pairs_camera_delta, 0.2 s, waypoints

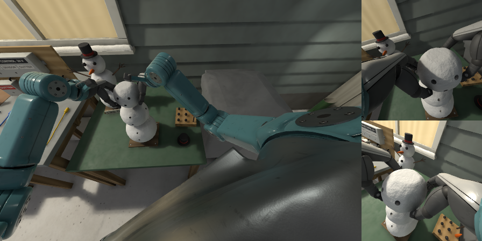R -179 -107 525, -43 62 65, -26 -78 57, 63, tips 14 8 124, 20 88 125, 4 84 125. L -264 -88 512, 44 43 79, 27 77 -57, 55, tips 13 -12 124, 20 -86 125, 4 -79 125. Base. Head -33 54. Camera 701, 0 -59 -81

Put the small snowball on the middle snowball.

R: position x=-14 y=-5 z=+12 rotation rx=-0.1 ry=+0.3 rz=+0.9 grip=-16 thumb thumb_x=+2 thumb_y=+5 thumb_z=+0 index index_x=+1 index_y=-8 index_z=+0 middle middle_x=+0 middle_y=+1 middle_z=+0 | L: position x=-12 y=-6 z=+13 rotation rx=+0.5 ry=+0.8 rz=+1.2 grip=-15 thumb thumb_x=+2 thumb_y=-5 thumb_z=+0 index index_x=+1 index_y=+4 index_z=+0 middle middle_x=+0 middle_y=-1 middle_z=+0 | base forward=+0 left=+0 turn_left=+0.0 | head pan=+0.1 tilt=+0.0
